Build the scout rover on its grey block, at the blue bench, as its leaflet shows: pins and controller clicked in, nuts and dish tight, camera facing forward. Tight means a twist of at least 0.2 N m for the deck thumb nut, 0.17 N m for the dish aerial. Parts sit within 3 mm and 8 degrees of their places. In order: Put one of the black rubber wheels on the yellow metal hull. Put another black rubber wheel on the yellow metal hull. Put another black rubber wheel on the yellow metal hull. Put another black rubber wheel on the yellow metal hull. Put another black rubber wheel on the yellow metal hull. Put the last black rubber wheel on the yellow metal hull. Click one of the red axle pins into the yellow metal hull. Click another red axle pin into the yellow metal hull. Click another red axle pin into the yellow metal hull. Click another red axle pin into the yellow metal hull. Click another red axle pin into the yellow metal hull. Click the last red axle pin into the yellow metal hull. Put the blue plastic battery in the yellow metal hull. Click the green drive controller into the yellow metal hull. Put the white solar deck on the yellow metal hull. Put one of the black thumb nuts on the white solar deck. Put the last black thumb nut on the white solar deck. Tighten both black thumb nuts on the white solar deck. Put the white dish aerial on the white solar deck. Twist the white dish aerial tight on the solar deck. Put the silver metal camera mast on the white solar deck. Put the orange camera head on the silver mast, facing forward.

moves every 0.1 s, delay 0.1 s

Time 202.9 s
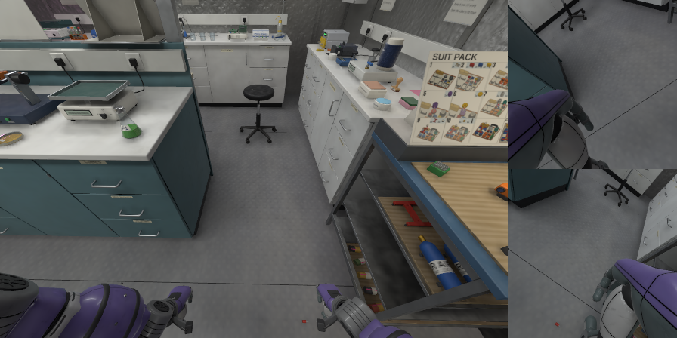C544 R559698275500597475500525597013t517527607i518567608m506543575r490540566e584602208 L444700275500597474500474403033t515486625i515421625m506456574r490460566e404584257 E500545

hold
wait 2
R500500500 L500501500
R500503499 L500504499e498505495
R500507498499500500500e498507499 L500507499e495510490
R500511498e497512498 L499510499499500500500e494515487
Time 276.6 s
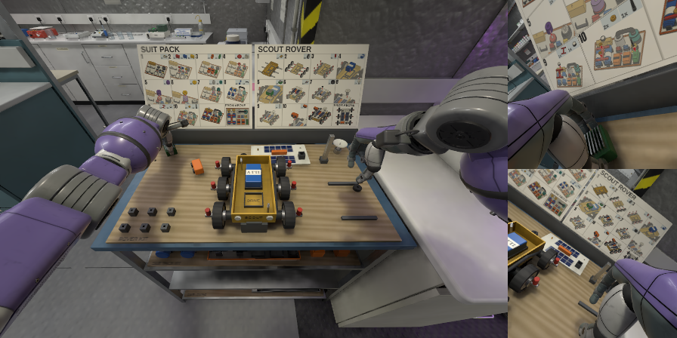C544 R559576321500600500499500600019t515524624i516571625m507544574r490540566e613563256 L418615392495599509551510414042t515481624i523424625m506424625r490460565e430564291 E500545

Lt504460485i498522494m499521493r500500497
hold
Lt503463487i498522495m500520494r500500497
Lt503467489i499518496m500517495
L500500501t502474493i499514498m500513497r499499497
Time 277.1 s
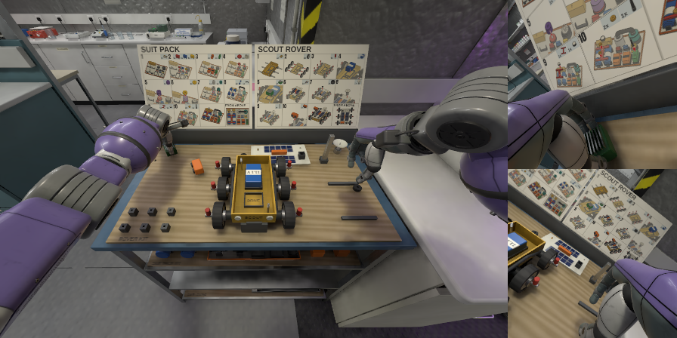C544 R559576321500600500499500600019t515524624i516571625m507544574r490540566e613563256 L418615392495599509551510414040t515480624i523425625m506425625r491459560e430564291 E500545

L500492501t501479494i499512498m499511497
L500483500500501500500t501482496i499510499m499509498r500499498
L501472499500505500500t501485497i499509499m500508498r500499498
L502465498501509500500t501484497m500509498
L505459496502513500500t501480496i499510498m500510498r500499499
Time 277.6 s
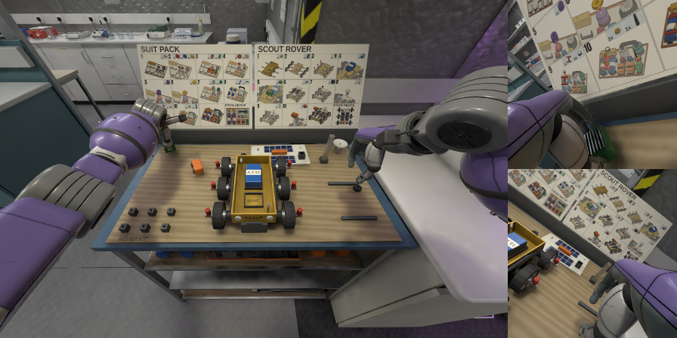C544 R559576321500600500499500600019t515524624i516571625m507544574r490540566e613562256 L418609392495599509548510413041t515481624i524425625m506425625r490458557e428563291 E500545

L508460492501517500500t502476494i499512497m499511497e476496491
L514467487501519500500t502473493i499513497m499512496e475499488
L519478483501518500500
L525487479502519500500
L528493477502519500500t502472493m500512497
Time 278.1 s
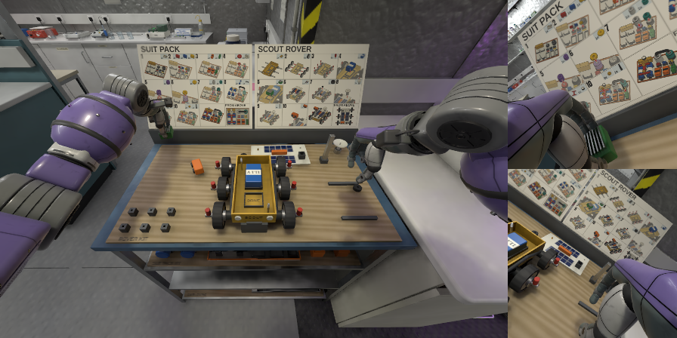C544 R559576321500600500499500600019t515524624i516571625m507544574r490540566e613562256 L424591387497599513521513403041t515481624i524426625m506425625r490457556e416563285 E500545

L530497475501519500500
L532499473501519500500
L532500473501518500500t502474493m500512497
L532501474501518500500t502476494i499511498m500511497
L532501474501519500500
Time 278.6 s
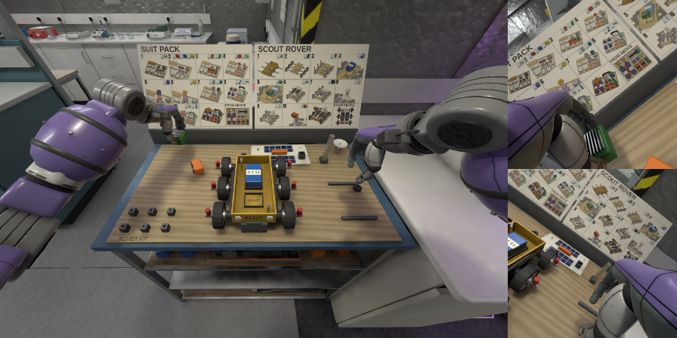C544 R559576321500600500499500600019t515524624i516571625m507544574r490540566e613562256 L440588374501599517487517402041t514481624i524426625m506425625r490457556e408569277 E500545

L532501474501519500500t502478495m499510497
L531500474501519500500i499510498
L532500473501519499500
L532501473501519499500t502479495
L532500473501519500500
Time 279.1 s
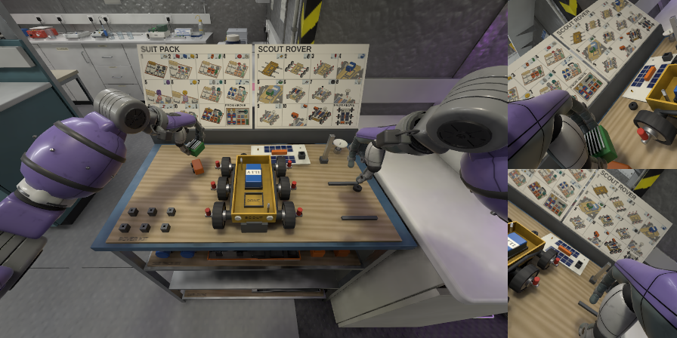C544 R559576321500600500499500600019t515524624i516571625m507544574r490540566e613562256 L457589359506598519455519413041t514481624i524426625m506425625r490457556e405573271 E500545

L532500474501519500500t502477495i499511498
L531500474501519500500t502476494m500511497e499500499
L532500474502519500500
L532500474502519500500
L532500474501518500500
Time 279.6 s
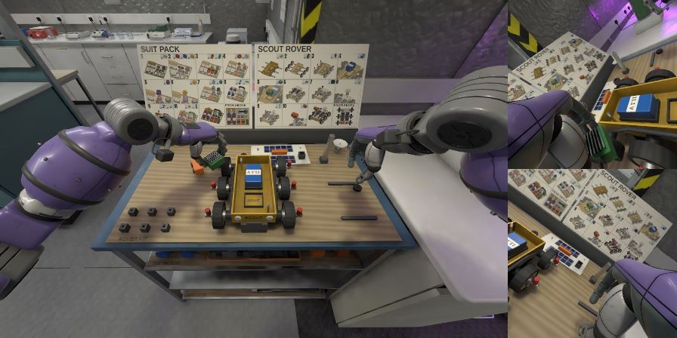C544 R559576321500600500499500600019t515524624i516571625m507544574r490540566e613562256 L474589345512598519427521434041t515481624i524426625m506425625r490457556e404574270 E500545

L530500475501518501500
L530500475501518501500
L530500475501519500500
L528502477501519500500
L524503480502519500500
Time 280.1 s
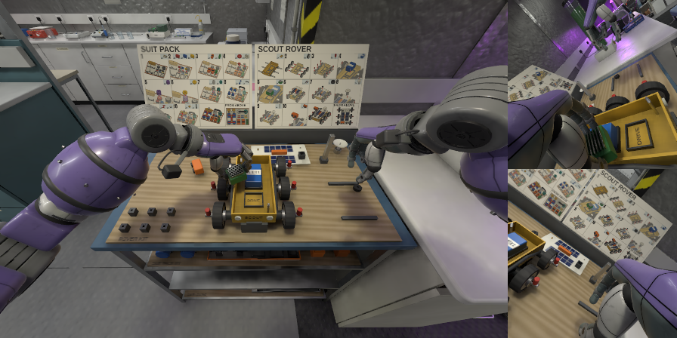C544 R559576321500600500499500600019t515524624i516571625m507544574r490540566e613562256 L491589331516597516410521463041t515481624i524426625m506425625r490457556e409576272 E500545

L518506485502518500500
L513508489501517500500
L508512493501516500500
L504514497501513500500
L502516499500508500500
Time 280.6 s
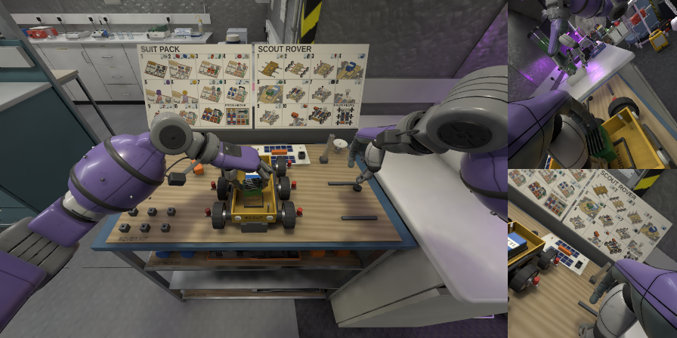C544 R559576321500600500499500600019t515524624i516571625m507544574r490540566e613562256 L500592324521597514403522495041t515481624i524426625m506425625r490457556e413577275 E500545

L501517499500504500500
L500511500500502500500
L500504500
hold
hold
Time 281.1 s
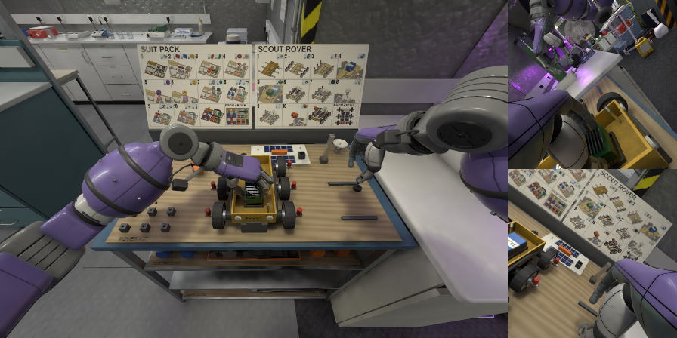C544 R559576321500600500499500600019t515524624i516571625m507544574r490540566e613562256 L500599323522597512402522503041t515481624i524426625m506425625r490457556e415579274 E500545

hold
L500501501500499501500
L501503501
L501504500500499501500
L500504500
L499502499
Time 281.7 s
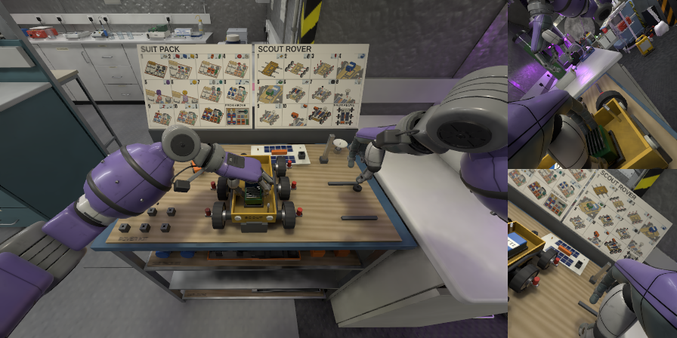C544 R559576321500600500499500600019t515524624i516571625m507544574r490540566e613562256 L501600323521597512402520502041t515481624i524426625m506425625r490457556e415579274 E500545

L497501498
L497500497
L497500497
L498502499497500503500
L500503501493500506500
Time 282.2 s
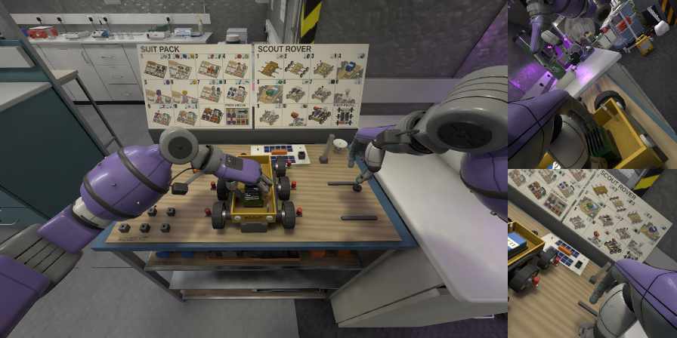C544 R559576321500600500499500600019t515524624i516571625m507544574r490540566e613562256 L500600323521597513402521502041t515481624i524425625m506425625r490457556e414580273 E500545

L501504502491500508500
L502504502492500508500t503477494i499514497
L501503502495500505500m500513497
L501503501t503476494
hold
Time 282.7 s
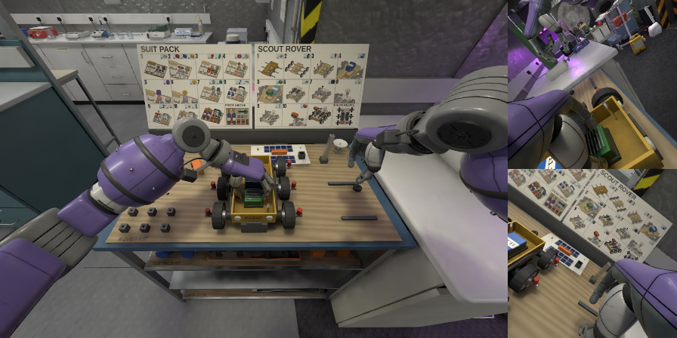C544 R559576321500600500499500600019t515524624i516571625m507544574r490540566e613562256 L500602324511599501401511499041t515480624i524425625m506425625r490457556e419577279 E500545

L501502500i499513498
hold
L500500500
Lt502477495i499512498m499512497
hold
Lt502479495m499511497
L500501500i499511498m500510497
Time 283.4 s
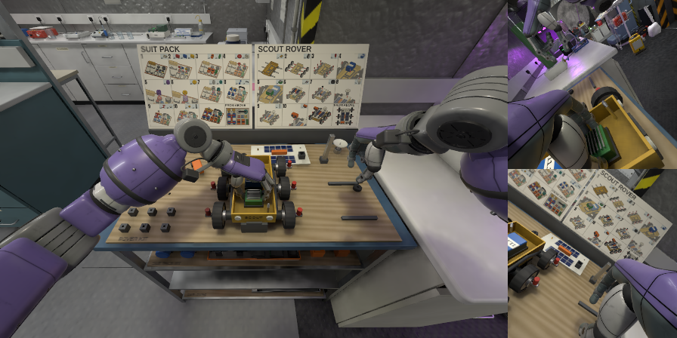C544 R559576321500600500499500600019t515524624i516571625m507544574r490540566e613562256 L501602324510599501401510500041t515481624i524425625m506425625r490457556e419577279 E500545

L500503500t502479495
L500505500
L500506500t502477494i499512498m500511497
L500507500t502475494i499513498m499512497
L500509500t503472492i498514497m499513496
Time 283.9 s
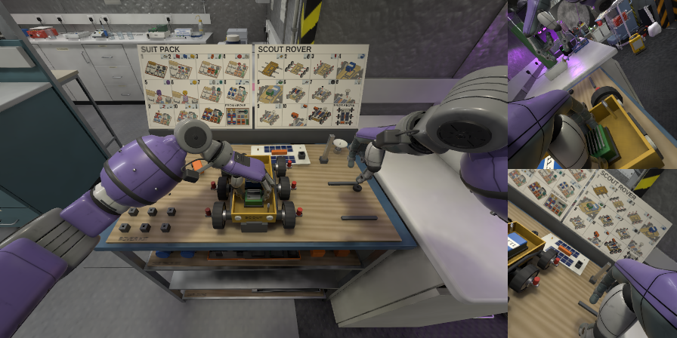C544 R559576321500600500499500600019t515524624i516571625m507544574r490540566e613563257 L501603324510599501401510500041t515481624i524425625m506425625r490457556e420577279 E500545

L500510500t503470492i498515497m499514496
L500511500
Lt503469491i499516497m500515496
Lt503470491i499515497m500514496
hold
Lt503471492
Lt502478495i499511498m500510497
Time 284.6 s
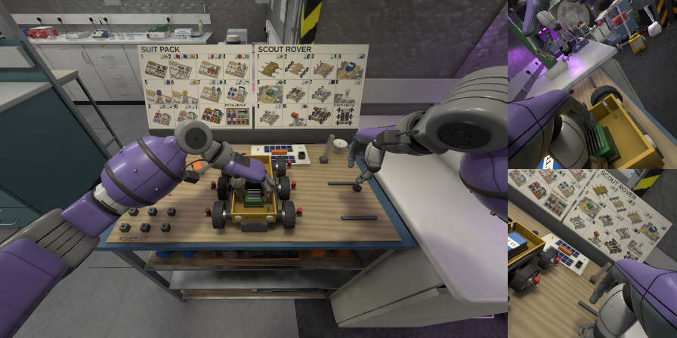C544 R559576321500600500499500600019t515524624i516571625m507544574r490540566e613563257 L501603324511599501401511500041t515481624i524425625m507425625r490457556e420577279 E500545

L500508500t500493499i500504499m500504499
L500505500t500501500i500499500m500499500
L500502500t500501500i500499500m500499500
L499498500t500501500i500498500m500498500
L499494500t500502500i500498500m500498500
L500491500t500502500i500498500m500498500
L500487500
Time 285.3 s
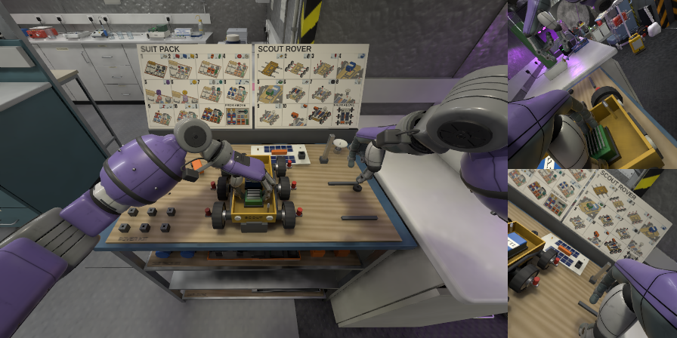C544 R559576321500600500499500600019t515524624i516571625m507544574r490540566e613562256 L501602324510599501401510500047t515483624i524422625m507422625r490457556e420577279 E500545

L500484499t500502500r500501503
L497480498t500501500r500502506
L494478496r500502508
L489479492
L484481490r500500504
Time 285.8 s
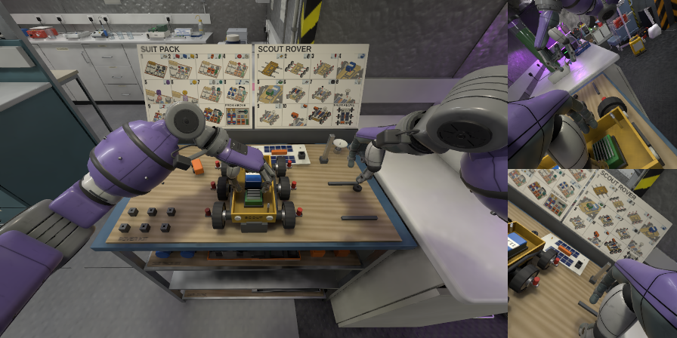C544 R559576321500600500499500600019t515524624i516571625m507544574r490540566e613562256 L499592322510599501401510500049t515485624i524421625m507421625r490459562e418574281 E500545

L485484490
L489489493r500500502
L494495496
hold
hold
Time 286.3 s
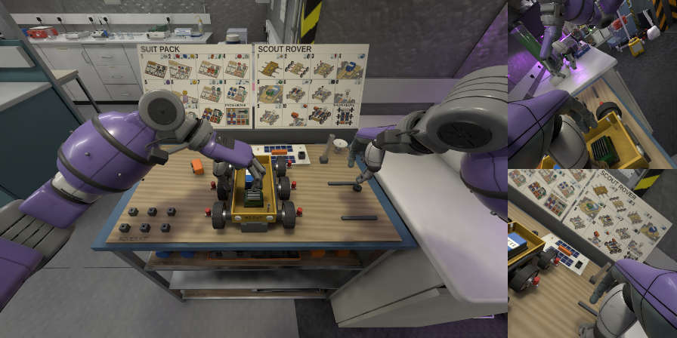C544 R559576321500600500499500600019t515524624i516571625m507544574r490540566e613562256 L493586319510599501401510500049t515485624i524421625m507421625r490459566e413571279 E500545

hold
B502498500
B507491500
B515483501
B521476501
B524472501
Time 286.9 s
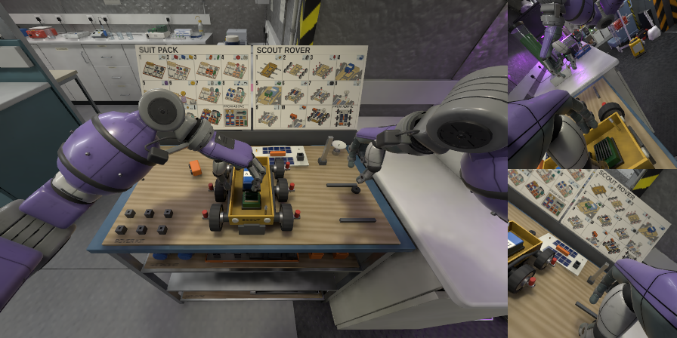C544 R559576321501600500499500600019t515524624i516571625m507544574r490540566e614563257 L493586319510599501401510500049t515485624i524421625m507421625r490459566e414571280 E500545

B523473501
B519478502
B512486501
hold
hold
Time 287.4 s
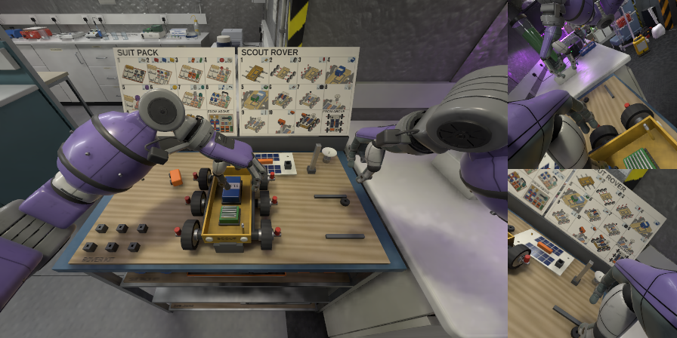C544 R558576321500600500499500600019t515524624i516571625m507544574r490540566e612562256 L493586319510600501400510500049t515485624i524421625m507421625r490459566e412571279 E500545

hold
hold
hold
hold
hold
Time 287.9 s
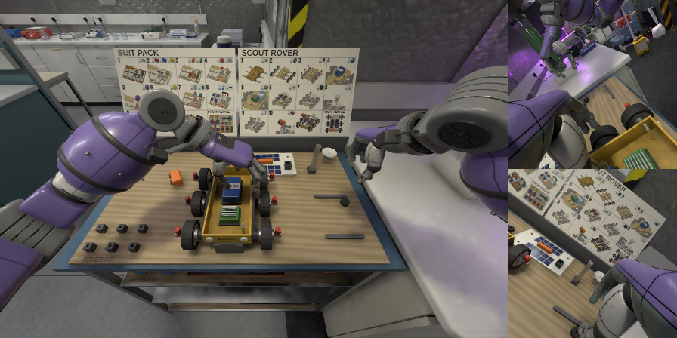C544 R559576321500600500499500600019t515524624i516571625m507544574r490540566e613562256 L493586319510599501401510500049t515485624i524421625m507421625r490459566e413571279 E500545

L500500500500497500500t500499500i500501500
L501500502500493500500t500495500i500505500m500504500
L502501505499490500500
L502501508499488501500i500505500m500504500
L504501513499485501500t500496500i500505500m500504500
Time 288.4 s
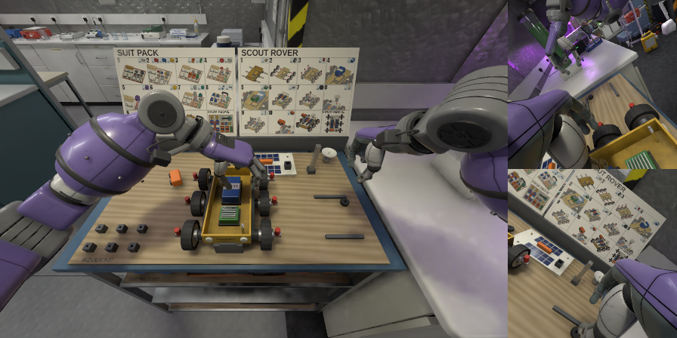C544 R559576321500600500499500600019t515524624i516571625m507544574r490540566e613562256 L493586319510599501401510493045t515483624i524424625m507423625r490459566e412571279 E500545

L506501517499483501500m500504500
L507502521499482501500t500497500m500504500
L508502523500482501500t500497500i499502500m500501500
L509502525500482501500t501485497i499508498m499506498r500500498
L509502526499482501500t500499500i500501500m499500500r500501500
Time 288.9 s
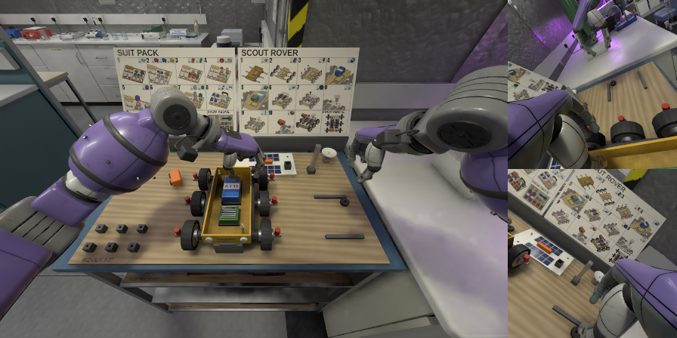C544 R559576321500600500499500600019t515524624i516571625m507544574r490540566e613562256 L497587329508600502408508461033t515478624i524430625m507429625r490459566e416571281 E500545

L509501527499482500500t501490498i500504499m500506499r500500499
L509502527500482501500t500507501i500495501m501498501r500500501
L509502527500481501500t500505501i500496501
L509502527500482501500
L510502527500482501500
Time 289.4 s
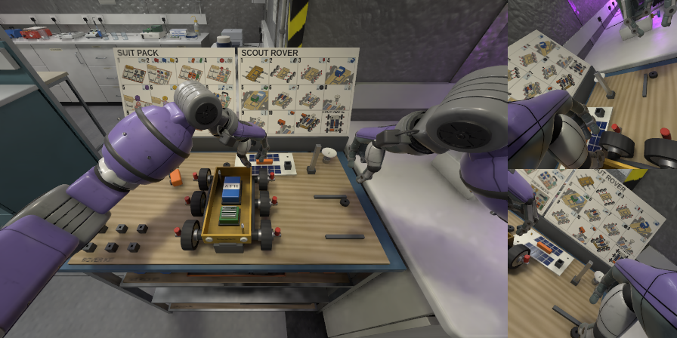C544 R559576321500600500499500600019t515524624i516571625m507544574r490540566e613562256 L501588344506600502426505433028t515473623i523431625m507431624r490460566e425570286 E500545

L510501528500482501500m500499501
L510501528499481501500
L509502527499482501500
L509504526500482501500
L509505526500482501500
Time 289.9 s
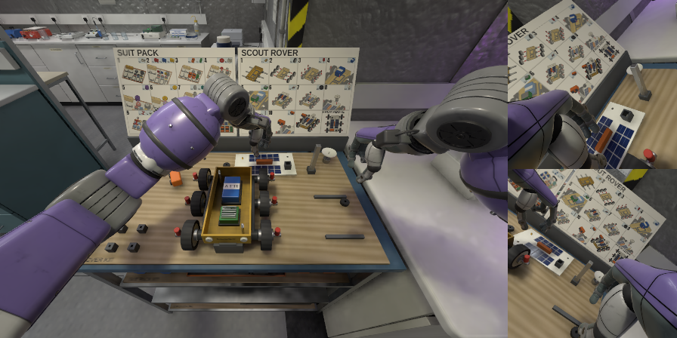C544 R559576321500600500499500600019t515524624i516571625m507544574r490540566e613562256 L506589358503600501452502412032t515476624i523430626m507429626r490460566e438567292 E500545

L508507525500482501500
L507511523500482501500
L507519519499482501500
L505527514499483501500
L503532508500486501500
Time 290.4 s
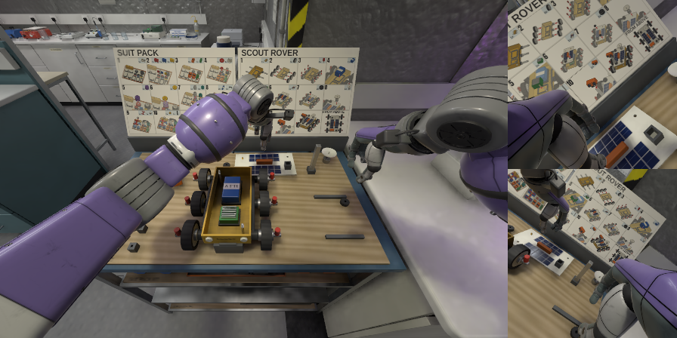C544 R559576321500600500499500600019t515524624i516571625m507544574r490540566e613562256 L510594371502600500483500401032t515476624i523430626m507429626r490460566e453564295 E500545

L501534504500489501500
L500530501
L501522500501497500500
L500510500501499500500
L500504500
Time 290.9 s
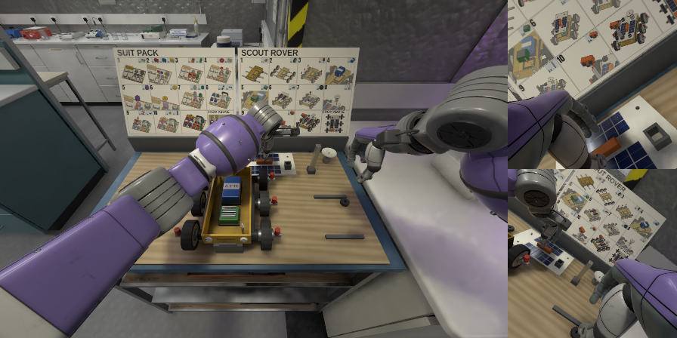C544 R559576321500600500499500600019t515524624i516571625m507544574r490540566e613562256 L511609373501600500500500400032t515476624i523430626m507429626r490460566e460568293 E500545

hold
hold
L499504498500501499500t500498500i500504500m500503500e494501500
L498508497500501497500t500496500i500506500m500506500
L498510498t500496500i500506500
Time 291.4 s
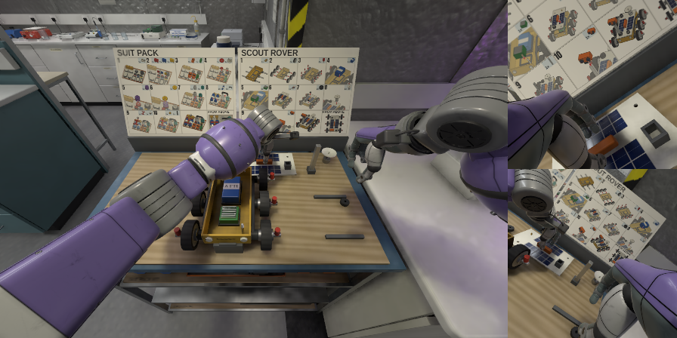C544 R559576321500600500499500600019t515524624i516571625m507544574r490540566e613562256 L511611373501600500500500400031t515476624i523430626m507430626r490460566e459568293 E500545

L500510499t500496501i500506500m500506500
L500507500t500497501i500506500m500506500
Lt500496500i500506500m500506500
Lt500494500i500506500m500506500
Lt500494499i500501499m500506499
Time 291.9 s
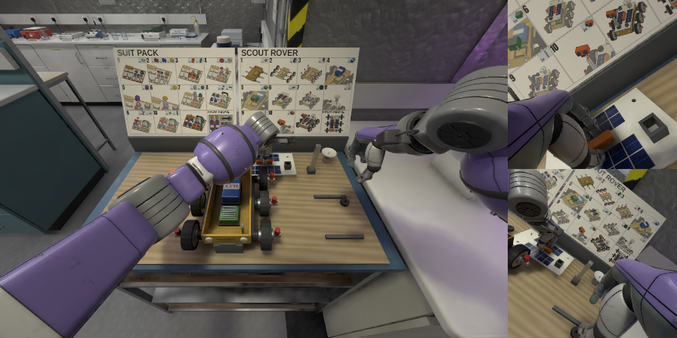C544 R559576321500600500499500600019t515524624i516571625m507544574r490540566e613562256 L511615372503600500499500400015t515470625i524440626m507440626r490460566e458570292 E500545

Lt500497499m500506499
Lt500496499i500504499m499503499
Lt500491498i499506499m499504498r500500498
Lt501489497i499507499m499504497r500500497
Lt501488496m500505497
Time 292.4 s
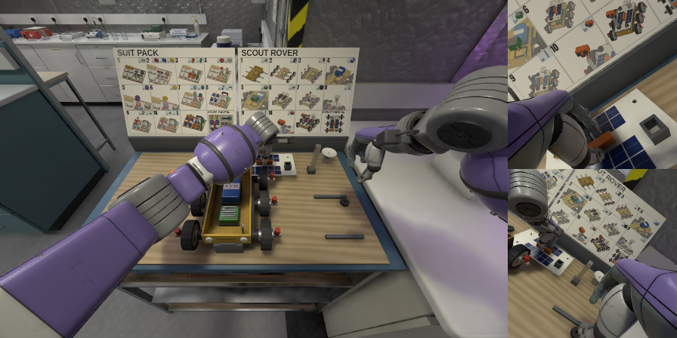C544 R559576321500600500499500600019t515524624i516571625m507544574r490540566e613562256 L511615372503600500499500400010t515468625i524443626m506442626r490460565e458570292 E500545

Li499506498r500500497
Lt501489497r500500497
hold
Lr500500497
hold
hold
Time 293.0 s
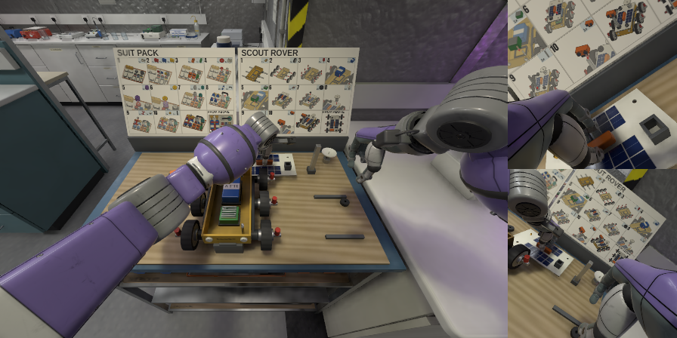C544 R559576321500600500499500600019t515524624i516571625m507544574r490540566e613562256 L511615372503600500499500400010t515468625i524443626m507443625r490460560e458570292 E500545

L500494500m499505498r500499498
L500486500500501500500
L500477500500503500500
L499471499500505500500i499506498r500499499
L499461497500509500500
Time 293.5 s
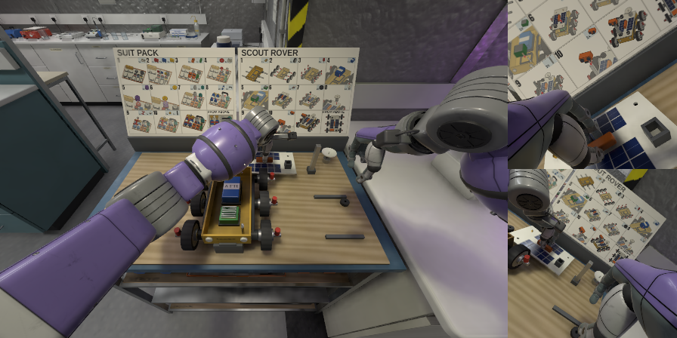C544 R559576321500600500499500600019t515524624i516571625m507544574r490540566e613562256 L511610372503600500498500400010t515468625i524443626m506443625r490459557e457569293 E500545

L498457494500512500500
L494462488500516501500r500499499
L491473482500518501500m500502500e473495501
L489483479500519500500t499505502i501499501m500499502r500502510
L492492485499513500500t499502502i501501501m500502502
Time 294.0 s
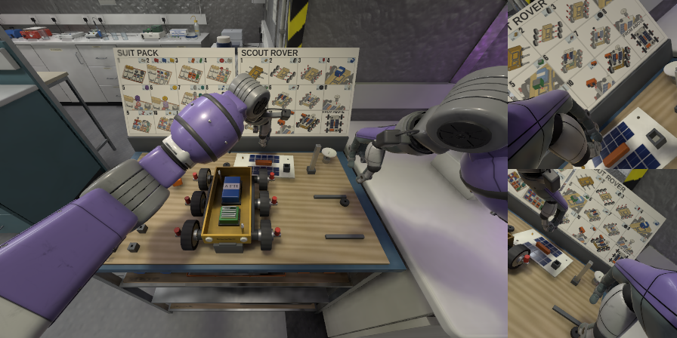C544 R559576321500600500499500600019t515524624i516571625m507544574r490540566e613563256 L509591368502600501474501403000t516458622i523448624m506448624r490457556e448564295 E500545

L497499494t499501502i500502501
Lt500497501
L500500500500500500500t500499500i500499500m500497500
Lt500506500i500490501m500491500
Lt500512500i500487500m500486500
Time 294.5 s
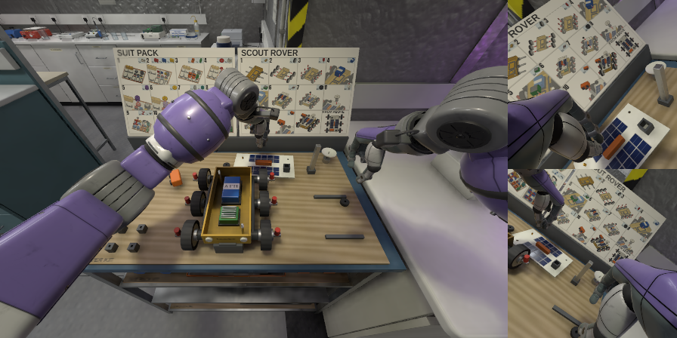C544 R559576321500600500499500600019t515524624i516571625m507544574r490540566e613562256 L507589364502600500463501407000t515460625i524449625m506449626r490460566e443564294 E500545

Lt500516500i500483500m500484500
hold
hold
hold
hold
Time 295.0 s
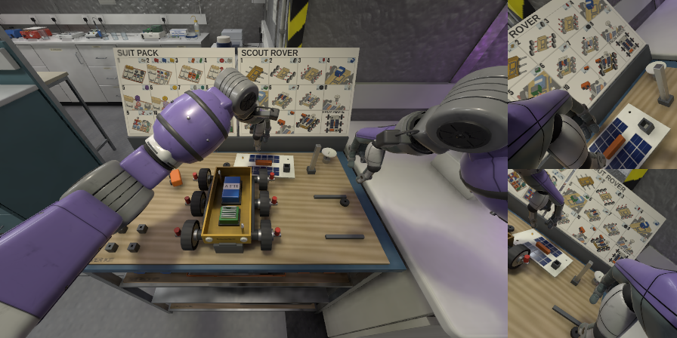C544 R559576321500600500499500600019t515524624i516571625m507544574r490540566e613562256 L506589364502600500463501407031t515476625i524430626m506430625r490460566e443564294 E500545

hold
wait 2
L501506502500498500500
L503513505500495500500
L505523508500492500500
L506528511500489500500
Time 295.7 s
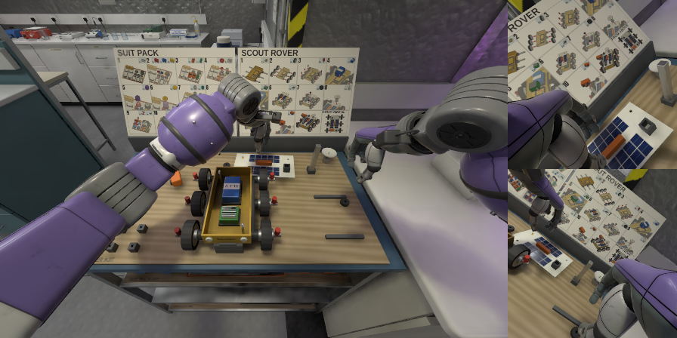C544 R559576321500600500499500600019t515524624i516571625m507544574r490540566e613562256 L507592365502600500468501405032t515477625i524430626m506430626r490460566e444565294 E500545

L505532512500488499500
L505530511500489499500
L505527509500490500500
L504519507500493500500
L502512504500496500500
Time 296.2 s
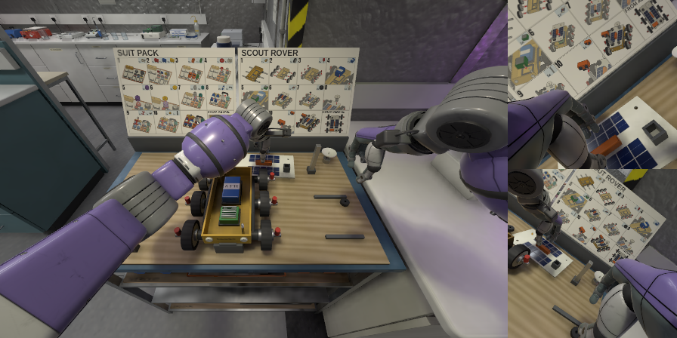C544 R559576321500600500499500600019t515524624i516571625m507544574r490540566e613562256 L510607371503600499487500401032t515477625i524430626m506430626r490460566e453569292 E500545

hold
L500501500
hold
Lt500498500i500502500m500502500
L500504500500499500500t500494500i500506500m500505500
L499510500m500505500
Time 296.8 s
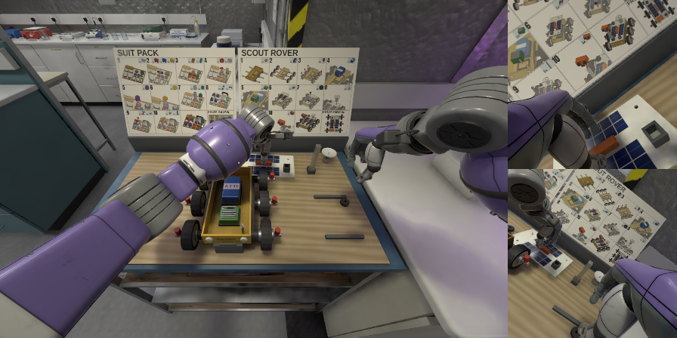C544 R559576321500600500499500600019t515524624i516571625m507544574r490540566e613562256 L510609371503600500489500401032t515476625i524430626m506430625r490460566e455570292 E500545

L499513500t500495500i500506500m500505500
L500512500501500500500t500495500i500506500m500505500
L501508500t500496500i500506500m500505500
L500504500t500495500i500506500m500506500
Lt500495500i500506500m500506500
